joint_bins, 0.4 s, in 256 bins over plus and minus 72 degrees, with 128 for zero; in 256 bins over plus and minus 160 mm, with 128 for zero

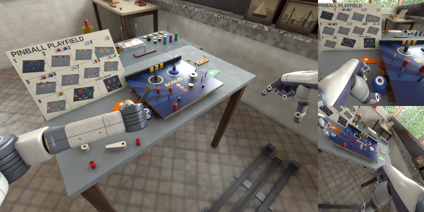R joints -34 70 64 126 84 -86 13, 382 -445 1007, 0 0 -100, 99 10 0, 72, tips 15 -12 123, 15 106 123, 6 43 75, -10 40 66, -21 39 59. L joints 68 16 -85 101 19 -88 135, 597 -44 851, 37 -45 -81, -77 -64 0, 45, tips 15 -6 124, 15 -88 126, 6 -44 74, -10 -40 66, -21 -39 60. Torso joints 616. Base. Head -13 44. Camera 130 -18 1332, 70 -16 -70, -22 -98 0

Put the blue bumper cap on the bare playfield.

128 128 128 128 128 128 128 191 128 128 128 128 128 128 128 128 128 128 128 128 128 128 128 126 123 124 116 124 136 130 118 128 128 128 128 128 128 128 128 128 128 128 128 128 128 128 129 128 128 128 128 128
